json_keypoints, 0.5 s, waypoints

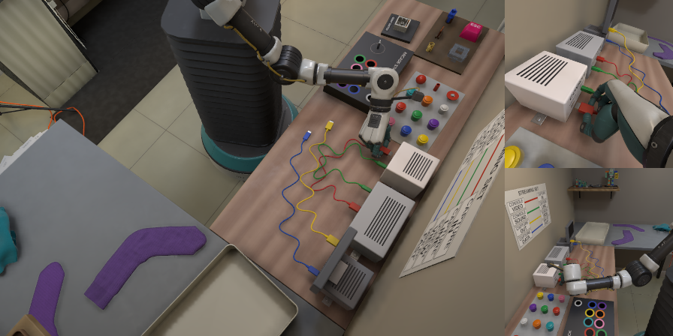R 580 -390 31, 38 -20 -90, -40 -92 4, 7, tips 18 31 107, 18 61 109, 7 45 63, -10 43 56, -22 42 51. Base. Camera 369 -938 1012, -17 39 -91, 97 22 -9
{"arm": {"points": [534.5, -365.2, 139.2, 585.1, -377.1, 30.2, 574.4, -402.0, 31.3], "thumb": [18.1, 30.9, 106.7], "index": [17.9, 61.4, 108.7], "middle": [6.7, 44.7, 62.7], "ring": [-10.0, 42.6, 55.8], "little": [-21.9, 42.3, 50.8]}, "base": [0.0, 0.0, 0.000]}

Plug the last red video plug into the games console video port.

{"arm": {"points": [541.6, -368.2, 139.3, 591.0, -383.3, 30.5, 583.1, -401.6, 31.3], "thumb": [18.1, 37.9, 102.8], "index": [19.8, 51.4, 103.7], "ring": [-10.6, 42.2, 56.3], "little": [-21.6, 42.3, 50.7]}, "base": [0.2, 0.4, 0.000]}
